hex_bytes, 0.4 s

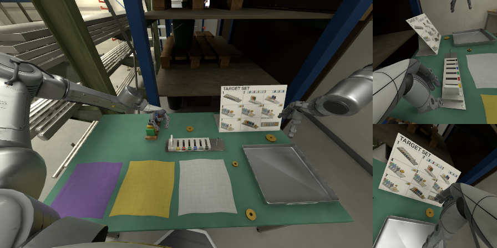R 433 382 387, 0 100 0, 31 0 95, 104, tips 9 -10 133, 25 112 135, 7 113 135, -11 113 131. L -138 504 492, 18 92 -35, -89 -1 -46, 25, tips 15 -30 134, 26 -71 135, 7 -71 135, -11 -43 71. Base. Head 10 44. Camera 635, 0 70 72, 100 0 0

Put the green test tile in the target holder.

8008008008008008000008008008008008008008008008008008008007D984679F85F761747C0F800800800800800800800800800800800800800800800800800
